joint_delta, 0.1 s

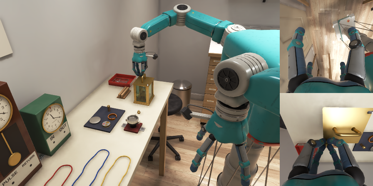R joints 93 70 -94 94 -76 76 -167, 493 -337 141, 1 0 -100, 90 44 1, 9, tips 0 -11 124, 11 0 124, 0 11 124, -12 0 124. L joints 81 98 -61 135 -67 91 -9, 299 341 234, 0 0 -100, 40 -91 0, 126, tips 0 73 123, 73 0 123, 0 -73 123, -73 0 123. Torso joints 505. Base. Camera 473 663 604, 2 -86 -51, -100 -1 -3

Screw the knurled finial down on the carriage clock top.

R503498494500501497642491t500506496i492500495m500490494r509500495 L500500500499500500500500 B500500500
